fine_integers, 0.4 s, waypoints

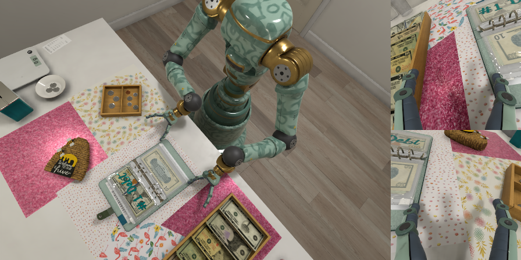R 464 -9 31, 85 -19 -49, -8 -97 24, 83, tips 0 -50 96, 0 49 97. L 490 271 38, 87 8 -49, -13 -92 -37, 83, tips 0 50 96, 0 -49 97. Camera 593 277 735, -32 -24 -92, -77 63 10
46361,-940,3139,25100,786,14305,8320,0,-4953,9644,0,4903,9685,48981,27081,3753,-24684,4383,-14048,8320,0,4965,9636,0,-4935,9670

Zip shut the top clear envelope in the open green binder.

46422,-991,2511,25102,781,14308,8320,0,-4950,9645,0,4898,9687,49096,27020,3158,-24689,4383,-14041,8320,0,4966,9636,0,-4936,9670
